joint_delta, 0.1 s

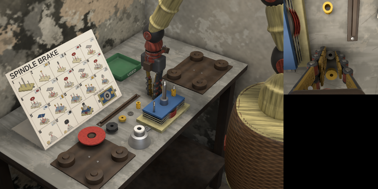R joints 25 22 40 90 0 27 -91, 516 -226 20, 0 0 -100, 91 -41 0, 21. Torso joints 263. Base. Camera 223 1225 1072, 19 -79 -58, -97 -22 -1

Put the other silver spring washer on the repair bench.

R500501500499501500499513 B500500500
